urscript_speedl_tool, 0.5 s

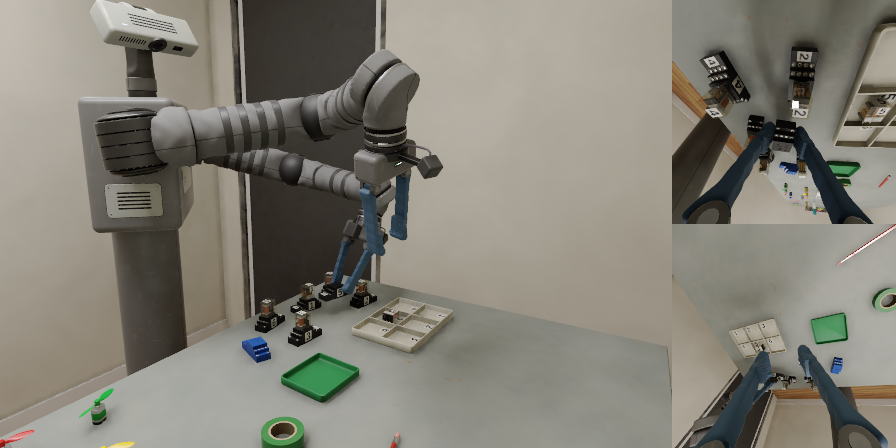R 87 181 724, 8 95 31, -70 27 -66, 44. L 16 381 1040, -38 87 -31, 64 0 -77, 29. Camera 444, 0 21 98, 100 0 0

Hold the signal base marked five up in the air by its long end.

speedl(in_tool([-0.096, -0.048, 0.182, 0.41, -0.54, 1.02]), a=5) # right
rq_move(169) # right
speedl(in_tool([-0.035, 0.170, -0.095, -0.46, 0.46, -0.94]), a=5) # left
rq_move(255) # left
